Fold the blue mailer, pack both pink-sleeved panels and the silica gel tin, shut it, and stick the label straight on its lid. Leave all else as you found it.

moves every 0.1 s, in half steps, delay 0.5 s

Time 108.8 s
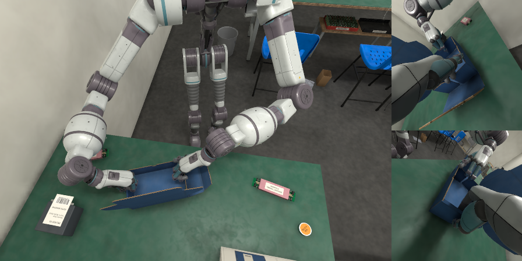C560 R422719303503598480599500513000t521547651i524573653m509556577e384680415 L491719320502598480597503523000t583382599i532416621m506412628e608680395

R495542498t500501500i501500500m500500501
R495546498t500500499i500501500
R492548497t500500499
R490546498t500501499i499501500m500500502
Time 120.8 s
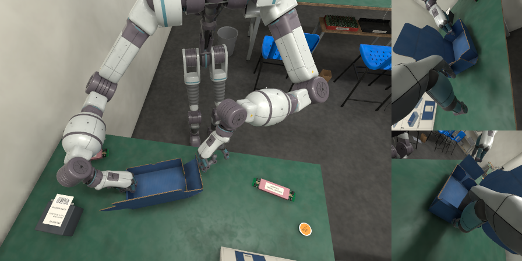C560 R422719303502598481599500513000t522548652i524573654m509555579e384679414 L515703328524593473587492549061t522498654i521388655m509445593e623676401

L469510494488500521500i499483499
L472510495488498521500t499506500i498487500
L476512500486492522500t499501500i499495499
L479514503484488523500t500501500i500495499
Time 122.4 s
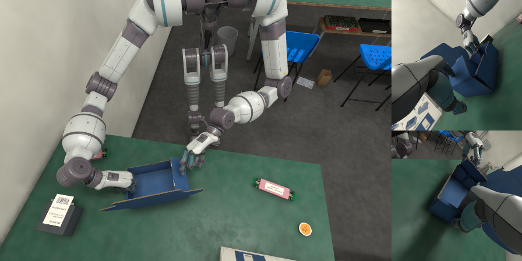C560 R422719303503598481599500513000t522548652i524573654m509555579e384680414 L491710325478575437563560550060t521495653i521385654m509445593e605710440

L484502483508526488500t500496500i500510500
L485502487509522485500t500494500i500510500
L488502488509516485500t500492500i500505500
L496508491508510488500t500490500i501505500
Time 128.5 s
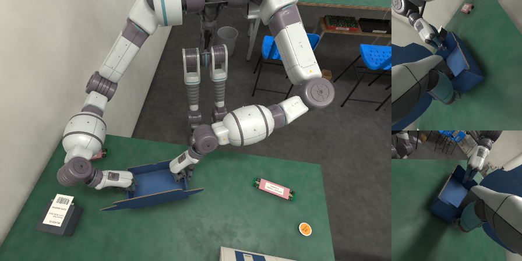C560 R422719303503598481599500513000t522549652i524573654m509555579e384679414 L482722317510594466596500528001t521459652i525434653m508442576e608653376

L507528506t501507500i498487501m501502510
Lt501507500i498485501m501502512
Lt500503501i498487501m501502515
Lt500499500i499495500m500501521
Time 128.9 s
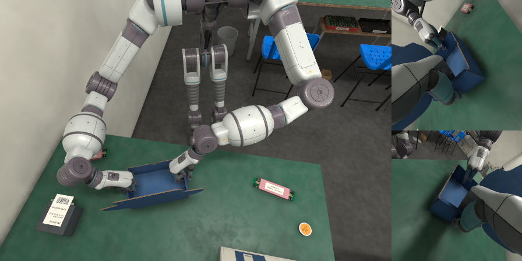C560 R422719303503598481599500513000t522549652i524573654m509555579e384679414 L482722317510594466596500528004t520461653i525432653m508442576e608654376

Rt504509497 L503534503t500498500i500501500m500500518
L503538501t500498500i500504500m500499518
L504542500501498497500m500498518
Li500503500m500497519
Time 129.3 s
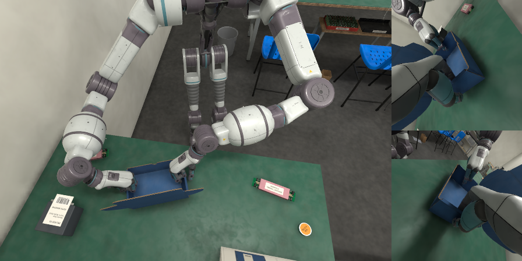C560 R422719303503598481599500513000t522549652i524573654m509555579e384679414 L483722317510593466596500528018t521468653i523416654m508445578e609654376

Li500503500m500496520
Lm499495522
L504544498m499495522
Li500502500m498493523
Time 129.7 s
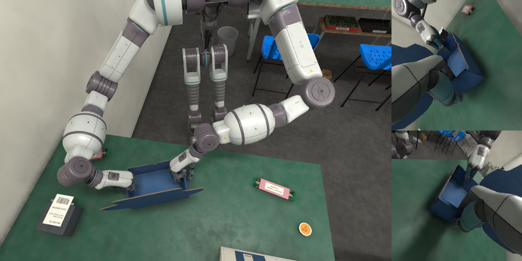C560 R422719303502598480599500513000t522549652i524573654m509555579e384679414 L483721317509593465596501528014t521466653i523416655m509448583e609654377

L503540497m499492523
L503524497m499490523
L502512495i500503500m499493510
L499506492t500496499i501506499m499495502
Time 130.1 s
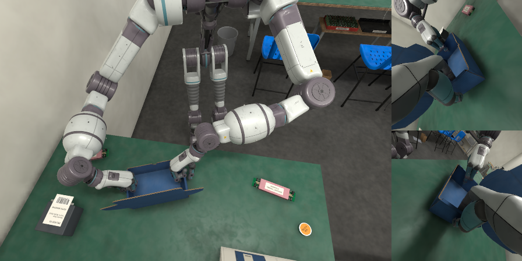C560 R422719303502598480599500513000t522549652i524573654m509555579e384679414 L483720318509593465596502528012t521466653i523418655m509450586e609654377

L497502493t501489498i502512497m499498497
Lt502480494i504520493m500500496
Lt503473490i505526489m500501496
Lm500500496
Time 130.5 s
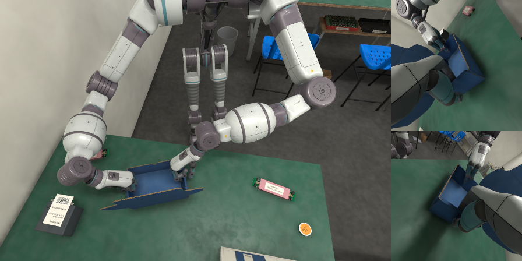C560 R422719303502598480599500513000t522549652i524573654m509555579e384680414 L483719318509593465596502529012t521466653i523418655m510449595e611654377

Lt502479492i503519492m500500496
Lm500500496
Li502520493m500500496
Lt501479492i502521492m500500496
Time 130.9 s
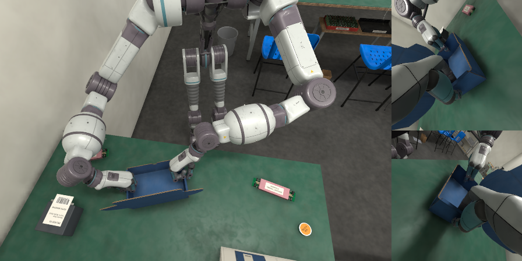C560 R422719303503598481599500513000t523549652i524573654m509555579e384680414 L483719317510593465596500529000t523456651i525429652m509446591e610653376

Lm500500496
Lt502477492i503522491m500500496
hold
Lt503476491m500499497
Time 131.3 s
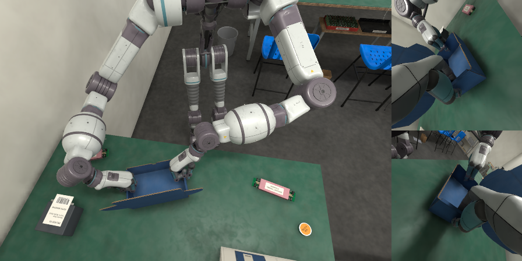C560 R422719303503598481599500513000t523549652i524573654m509555579e384679414 L483719317511593465596500529000t523454650i527430652m509446586e610653376

hold
hold
L502502499
hold
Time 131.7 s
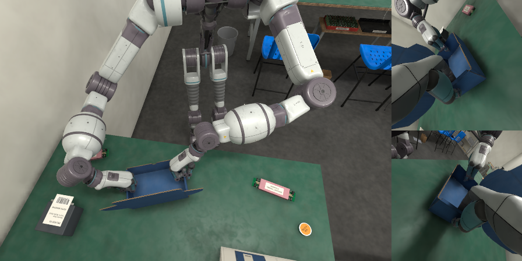C560 R422719303503598481599500513000t523549652i524573654m509555579e384679414 L483719317510593465596500529000t522454651i525431653m509446581e610653376

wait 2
L500512500t503479492i504520491m500499499
L500522500t502484495i503516494e498504501
L500528500t502488496i502512496
L502534499t501490497i500509497
L502538499t502492497i501508497
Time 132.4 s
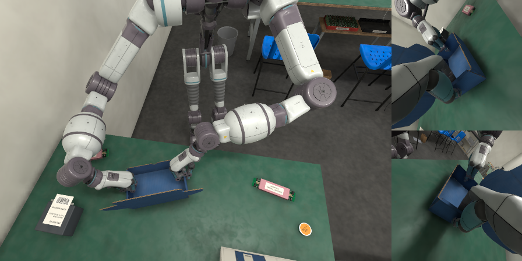C560 R422719303503598481599500513000t523549652i524573654m509555579e384679414 L483719317510593465596500529000t522454651i525431653m509445579e610653376

L502532499t502493498i501507497
Lt502493498i501506498
Lt502493499i501504499
Lt502494499
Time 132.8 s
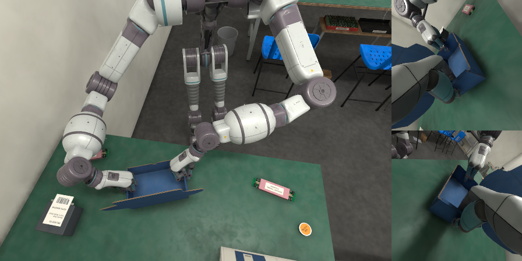C560 R422719303502598481599500513000t522549652i524573654m509555579e384679414 L483721317510593465596500529000t521454651i525430653m509444578e609654377

L503528501t501495499i500503499
L503532501t501498499i500501499m500500501
R499506498 L504534500t500500499i499500500
L504536500i500499500
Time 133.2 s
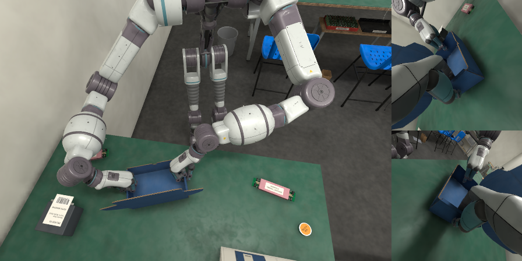C560 R422719303502598481599500513000t522549652i524573654m509555579e384679414 L483722317510593465596500529000t520456652i525431653m509443576e609654377

L505536502t500500499i500498500
Lt500499500i500498500m500500502
Lt500502500i499495500m500500504
Lt501505500i499493501m501501506
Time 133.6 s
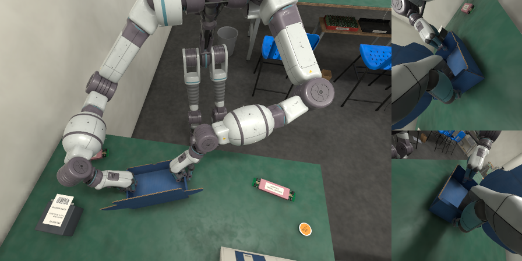C560 R422719303502598481599500513000t522549652i524573654m509555579e384679414 L483722317510593466596500529000t520458652i525431653m509443575e609654376

L508534503t502506501i499492502m501502514
R499508498t502507498i501493498 L508530503t501505501i499493502m501501516
R499514498t500502499i500497499 L508516503i499495501m500500520
R499516498502502499500t500499500i500501500 L506500499t500498500i500499500m499499522
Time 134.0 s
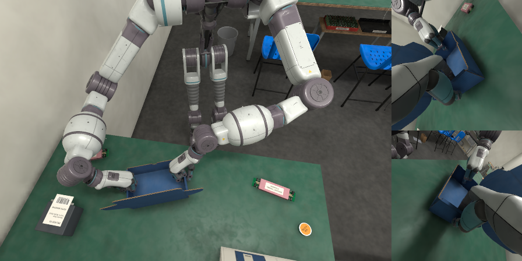C560 R422719303503598481599500513000t522549652i524573654m509555579e384679414 L482722317511593466596500529003t520460652i525429653m508444573e608654376

R499508498 L503494497t500496500i500503500m499499514
R498496496t500501500m500499515 L499492494t501491498i501509498m500499504
Rt501512496i502488496m500498512 L498496496t501483496i502516496m500500497
R499498498t502523491i504477491m500500506 L499498498t502475492i504524491
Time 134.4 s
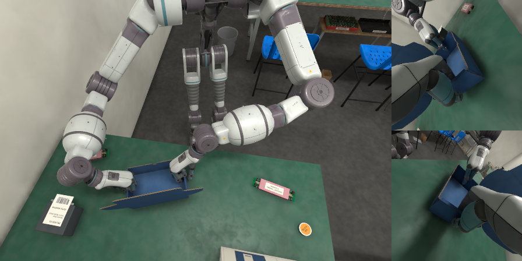C560 R422719303502598480599500513000t522548652i524573654m509555579e384680414 L483721318510593466596500529013t521466653i523420655m509446580e609654377

Rt503525490i505474489m500501497 Lt502477492i504522491m500500496
Rt503523490m500500496 Lt503478492i504521491m500500496
Rm500500496 Lm500500496
R499504503501500502500t500523490m500500496 Lt503478491i504522491m500500496
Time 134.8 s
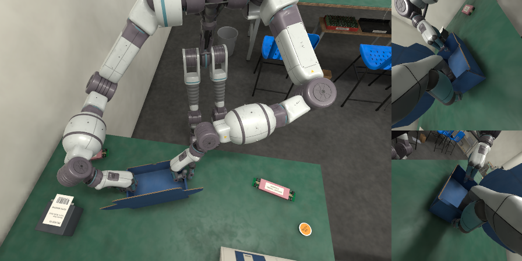C560 R422718303503598481599500512000t522547652i524575654m509554584e384680414 L483719317510593466596500529004t522460652i524425654m509446592e610653376

Lt502478491m500500496
Rm500501497 Lt502477491i503523490m500500496
hold
Lm500499497
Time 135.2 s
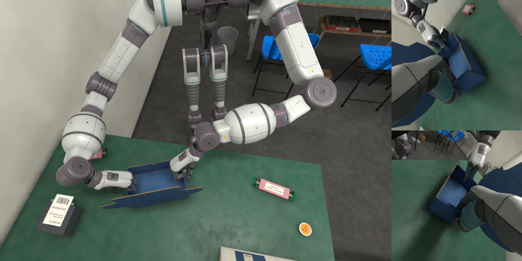C560 R422718303503598481599499512000t525550651i530573654m509554584e384679414 L483718317510593465596500529000t522454651i525430652m509446586e610653376

hold
hold
hold
R500514500t500520492i498478491 L498514501t500480492i499520491m500499499
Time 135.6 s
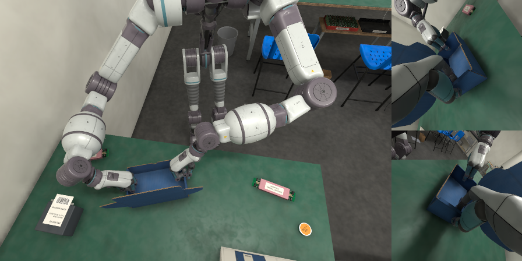C560 R422718303502598481599500511000t525550651i530573654m509555580e384679414 L483718317510593465596500529000t524454651i529430653m509446581e610653376

R500524500t500515494i497483493 L498522501t500485495i498516494
R500532500t500512496i497486495 L500530500t500488496i498512496
R501538497t501509497i499489497 L500536496t502490497i501509497
R500542496t500508497i500491497 L500540496t504492498i501508497e496510502
R498542495t501508497i501493498m500500501 L501532493t504494499i501507498
R498540495t501508498i501494499 Lt502494498i501505498
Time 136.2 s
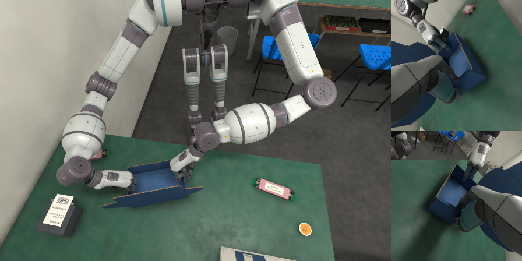C560 R422718303502598481599500511000t525550651i530573654m509555579e384679414 L483719317510593465596500529000t524454651i528431653m509445579e610653376

Rt501508498i501496499 L502528495
Lt501494499
Rt500506498i500497499m500499503 Lt501496499i500503499
R495540494t500502499i500499500m500500501 L502530495t500498500i500501500m500500501
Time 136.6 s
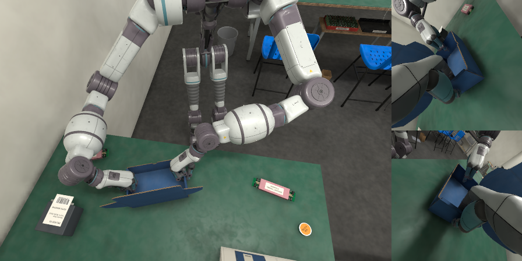C560 R423720303502598480599500512000t522547652i524571653m509556576e384680415 L483721318510593465596501529000t521455652i525430653m509444577e609654377

R495542494t500500499i500501500 L502534495t500500499i500499500
R493544494t501500500
R491544495t501500500i500502500 L505536496t501500500i500499500
Rt500501500 Lt501500500i500498500
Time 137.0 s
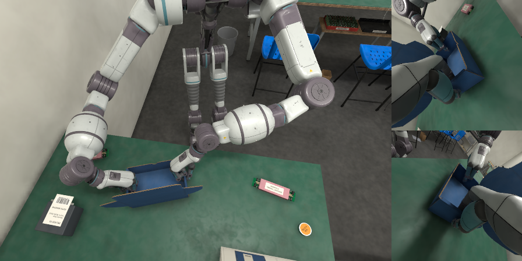C560 R423720303502598480599501512000t522546652i525571653m509557575e384680415 L483722318510593465596501529000t521456652i525431653m509443575e609654377

Rt500498500i499504501m500500504 Lt500503500i499496500m500501503
Rt500493500i499507501m500499506 Lt500505500i499495501
Rt500491500i499507501m500498514 Lt500505500m500501504
Ri499505501m500497518 Lt501503500m501501504
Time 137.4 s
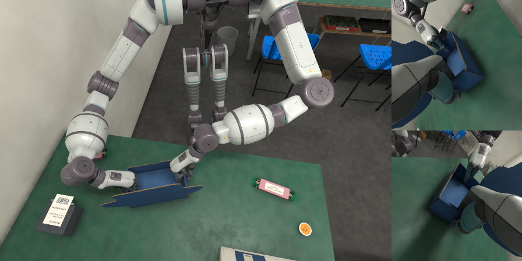C560 R423721303501598480599501512001t521543652i525572653m509557574e384680415 L483722318510593466596500529001t520458652i525430653m508443574e608654376

Rt500497500i499503500m500500520 Lt501500500m501501505
Rm499500523 Lt500499500
Ri500501500m499505525 Lt500499500m501501506
Rm499506525 Lm500501507
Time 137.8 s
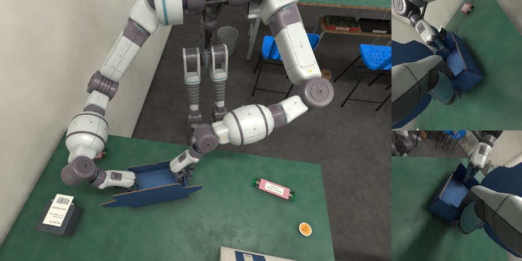C560 R424721303501598480599502512005t521540653i524576654m509556573e384680415 L483722318510593466596500529005t520460652i524426653m508444574e608654376

Rm499507524
Rm498508522 Lm500501508
Rm498509523 Lm500500508
Rm498510523
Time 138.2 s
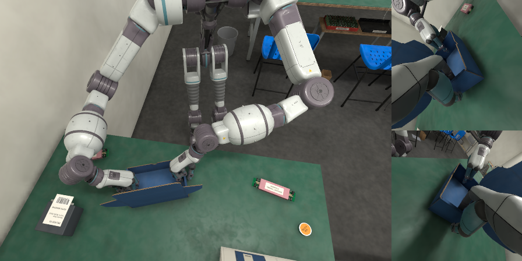C560 R422720304502598479599500511013t521534653i523581654m509553580e384680415 L483722318510593466596500529008t521463652i524424654m509444574e608654376

Rm499509522 Lm500500508
Rm498510521 Lm501500508
Rm498511521 Lm501500508
Lm500500509
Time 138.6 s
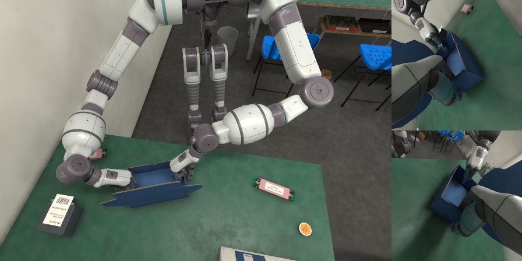C560 R421719304504598478599498511012t521534653i523582655m509551588e384680416 L483722318510593466596501529008t521462652i524424654m508444575e608654377

Rm500512521
Rm500513521 Lm500501509
hold
Rt500498500i499503500m499513521 L503534492t500501500i500498500m500500511
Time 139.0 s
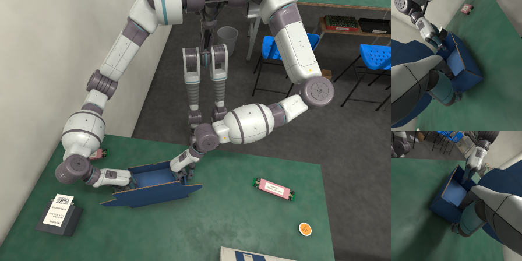C560 R421719304505597478599497511012t521534653i523582655m508551590e384680416 L483722318509593465596501529008t521462652i524424654m509444576e609655377

Rt500496500i499504500 L503520492506496499500t500506501i499493501m500502515
Ri499504500 L504500489510490502500i499492501m499499521
Ri500502500m500512521 L502472486513484505500t500506501i499493501m499498519
L501446484517478508500m499496517
R512556497508502507500i500501500 L502430490519476509500m500499506e508472490
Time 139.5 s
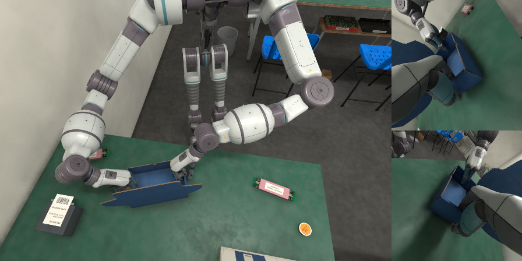C560 R421719303505597478599497511013t521534653i524582655m505553591e384680415 L483722318509593465596501529008t521462652i524424654m509444577e609655377

R510546498508506507500i498500500m504511520 L508432503522476510500m500500499e515472493
R512518497510514508500m503511519 L520446520522476510500t500504500i499496500m500501495
R509488496514524507500t500499501i498501500 L532462536520476511500t501507500i499493500m500501496
R499462498515530504500i498499499m502509515 L541474552520476511500t501510500i499490500m500501497
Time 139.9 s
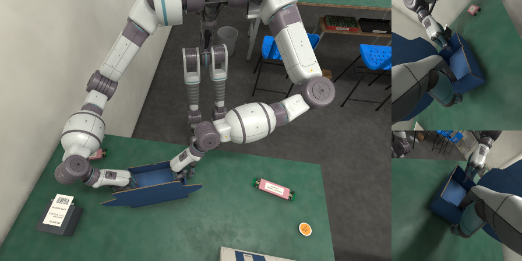C560 R421719303506597478599497511019t521530653i528585655m501554592e384680415 L483714318509596475592502539019t521469653i523415655m508444599e610653376

R486440504512532501500t500499500i498496499m501509510e486488508 L543476557519478509500t500511500i499489499m500501497
R469432514509534500500i498493499m499501495 L527486540511488506500t500508500
R454444525511534500500i498493500m497500491 L506502519505496502500i500495500m500501497
R444452526512534497500i499493499m497496492
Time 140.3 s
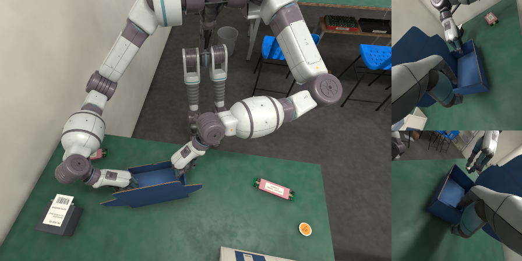C560 R422717303503598482600497503022t521530653i529589656m502555599e383680416 L486702322505599489585502553022t521471653i522413655m508444598e613650376

R438456524512534497500m497498496
R439456525512534497500m497499497
R444456527510530498500m498500497
R467476519506518499500i500500501m498500498
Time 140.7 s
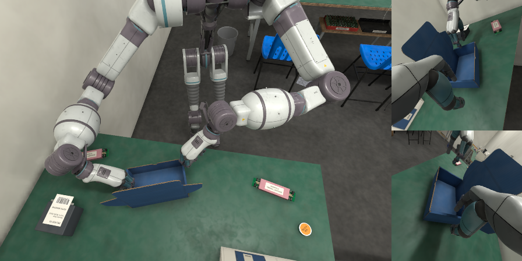C560 R416702306499600491597499475024t521529653i531591655m503556600e378677419 L494697332499600499577501564039t521483653i521401654m508445595e623652382

R488496508
R497508499m498501499
R498508496503500501500
R500506500
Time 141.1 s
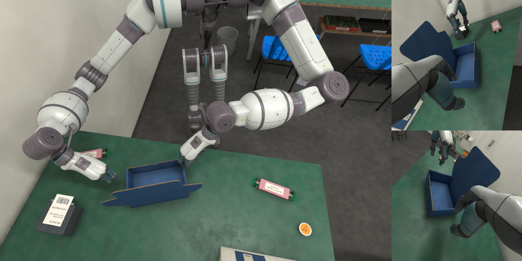C560 R403691311500600498588499452021t521529653i530587654m502554595e371672427 L493697331500600499577500564039t521483653i522400655m508446593e622651382

R501504502
hold
hold
R501506502 L500506500
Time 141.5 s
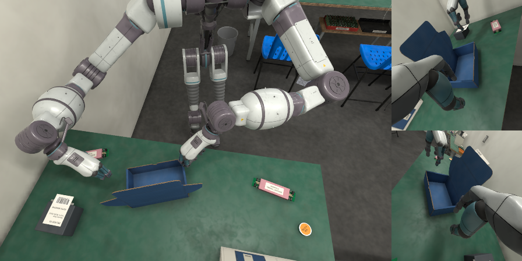C560 R402690312500600499586499450021t521529653i531587655m501553593e370671428 L493697331500600499577500564039t521483653i522400655m508446593e622651382

R500506504 L501506502
Rm499501500
hold
R500504500i499500499
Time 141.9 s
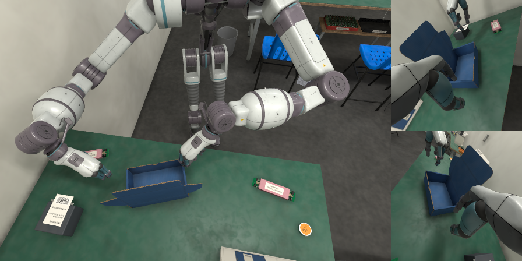C560 R402690312500600500586500450021t521529653i531587655m501554592e370671427 L493697332500600499577500564039t521483653i522400655m508446593e622651382

hold
Lt500501500
Lt500506501i501493501m500499509
Lt500516501i503483501m499493531
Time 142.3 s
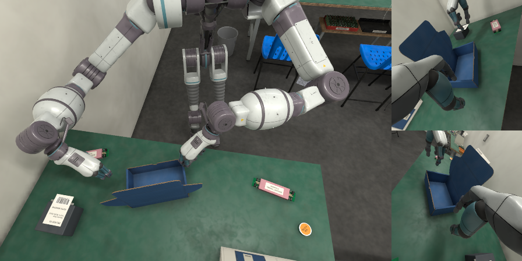C560 R402690313500600500586500450021t521529653i531587655m501554592e370671428 L493698332500600500577500564039t521483653i522400655m508446593e623652382

Lt500522500i506474499m498462555
Lt500523498i506478498m498436550
Lt500517498m501439531
Li502495499m498464507
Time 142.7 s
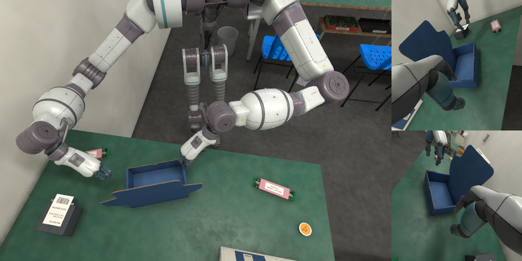C560 R402690313500600500586500450021t521529653i530587654m501554592e370671428 L493698332500600500577500564040t521483653i522400655m508446593e623652382

Lm499479500
hold
Li501500500
Rm500500501 Lm500498500
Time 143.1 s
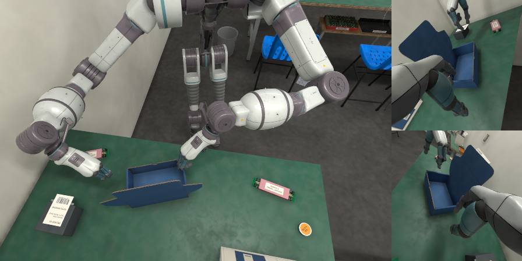C560 R402690313500600500586500450021t521529653i530588654m501554592e370671428 L493698332500600500577500564100t521507653i528373654m507401652e623652382

Rt500499501i501501501
Rt500491502i503509503m500501510
Rt500477502i505526502m500512534
Rt501469501i505532500m499544556
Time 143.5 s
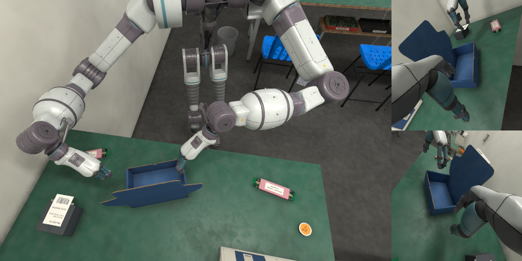C560 R402691313500600500586500450021t521529653i530588654m501554592e370671428 L493698332500600500577500564119t521514652i529370654m506370655e623652382

Rt501468498i502531497m498565552
Rt500477496i499518496m494556527
Ri497509498m501537507
Rm502519499
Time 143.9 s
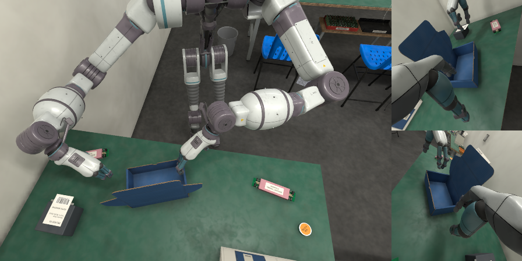C560 R402691313500600500586500450035t521520655i533598657m505554604e370671428 L493698332500600500577500564119t521514652i530372654m506370655e623652382

Ri498501500m503510499
Rm503505499
Ri498500500m502501500
hold
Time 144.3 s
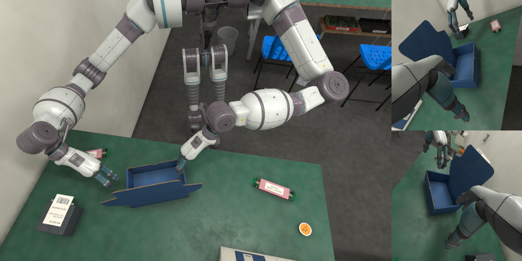C560 R402691313500600500586500450112t521489653i534628654m501616655e370671428 L493698332500600500577500564119t521514652i530372654m506370655e623652382

Rm501500500
Rm501500500
hold
Ri499500500m501500500
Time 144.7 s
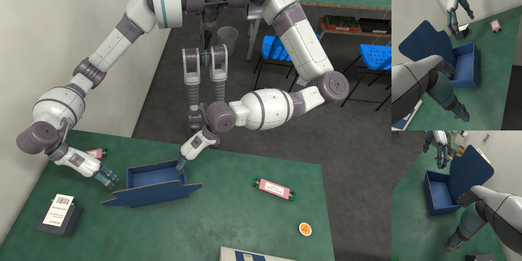C560 R402691313500600500586500450119t521486652i531630654m504630655e370671428 L493698332500600500577500564119t521514652i530372654m506370655e623652382

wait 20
R475514522500516500500t500505502e500514539 L513486505500486500500t500495502i500501500m500501500
R450530545500532500500t500510502i500496501m500496500e498526578 L526470510500472500500t500491502i500504501m500504500
R441536558500536500500t500513501i500492501m500493500e500530592 L533462514500468500500t500488501i500506500m500508500
R438534557500536500500t500513500i500490501m500490500 L530466513500470500500t500488500i500506499m500510500
R440534551500538500500t500510500i500490500m500489500 L519478507499482498500i500505499m500511500
R442538551501538502500t500510500i500490500m500489500 Li500506499m500511500
R440538551501536502500t500506500i500490500m500489500 Lt500499498i500508500m500511500
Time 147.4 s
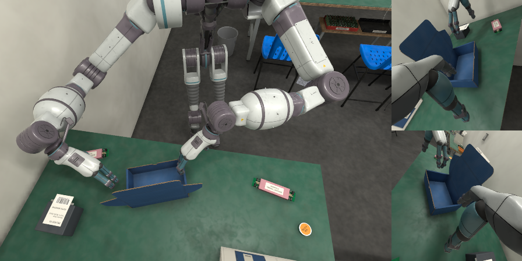C560 R400692314500600500584500446119t521487652i530630653m506630655e370672431 L494697332500600500574500567119t521513652i530373655m506370655e623652383

R440536551501536502500t500506500i500490500m500489500 L499500498500500500500t500495500i500510500m500511500
R440536551501536502500t500509500i500497500m500499500 Lt500492500i500511500m500511500
R441536553501536502500t500501500m500499500e533530564 Lt500489500i500511500m500511500
R441536553501536502500t501500500i500499500m500498500 Lt500489500i500510500m500511500
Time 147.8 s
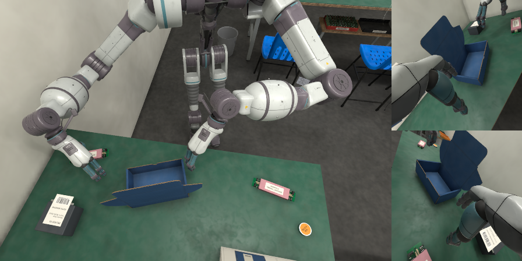C560 R387699326501600500565499424097t521502653i530619655m506620655e371678450 L500690334499600500560501580096t521498655i530383655m506380655e626652384

R445534549501534502500t500504500i500495500 Lt500489500i500510500m500511500
R467520528501522502500t501516499i500488500m500494499 Lt500489500i500511500m500512500
R491508509t500499500i500499500m500499500 Lt500490500i500506500m500505500
Lt500491500i500506500m500505500
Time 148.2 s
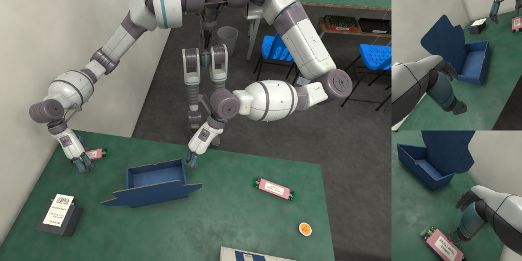C560 R372708339501600500539500408076t521513653i530608655m506609655e378686469 L500690334500600500560500580076t521492653i530395655m506396655e626652384

Lt500499499i500504499
Lt501491498i500511498m500507498
R500500500 Lt500499500i500501500m500501500
R500498500t500499500 L501498502t500498501
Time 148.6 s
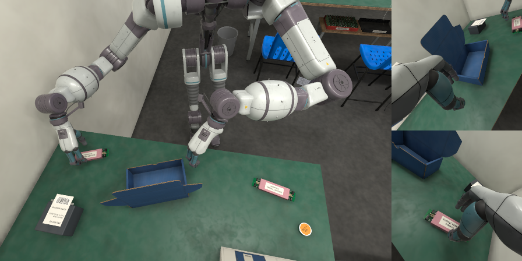C560 R362714347501600500520500402068t522517653i530603655m506606654e382689477 L500690334500600500560500580053t521481653i530407655m506408655e626652384

R499496498 L500496500t500496500i500501500m500501500
Lt500499500i500499500m500499500
hold
R500500500
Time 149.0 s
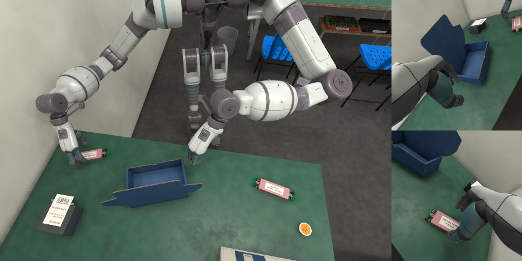C560 R363714347500600500520500402074t521511653i530605655m506606655e382689477 L500690334500600500560500580035t522472652i530417654m506415654e626652384

hold
R500506500t500502500i500498500m500498500
R499538503t500500499i500501500m500499500
R500564504t500505500i500497500m500498500
